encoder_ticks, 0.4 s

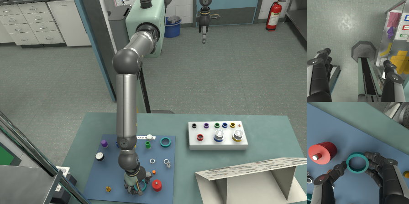R joints -3 113 -88 78 2 36 -120, 85 -801 26, 1 1 -100, -85 -53 -2, 49, tips 0 -35 145, 23 24 147, 0 32 146, -23 22 147. L joints 130 39 -110 134 -73 26 -86, 380 155 236, 0 0 -100, 0 -100 0, 126, tips 0 76 145, 23 -74 147, 0 -74 147, -23 -74 147. Torso joints 769. Base. Camera 312 -1157 945, -19 68 -71, 98 14 -12
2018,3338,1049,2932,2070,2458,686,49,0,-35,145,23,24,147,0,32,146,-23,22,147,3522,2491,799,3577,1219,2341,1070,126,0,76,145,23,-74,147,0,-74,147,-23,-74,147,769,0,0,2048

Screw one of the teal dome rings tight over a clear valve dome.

2016,3370,1053,2957,2069,2465,688,34,0,-13,139,23,11,143,0,23,144,-23,9,143,3522,2492,798,3577,1218,2341,1070,126,0,76,145,23,-74,147,0,-74,147,-23,-74,147,769,0,0,2048
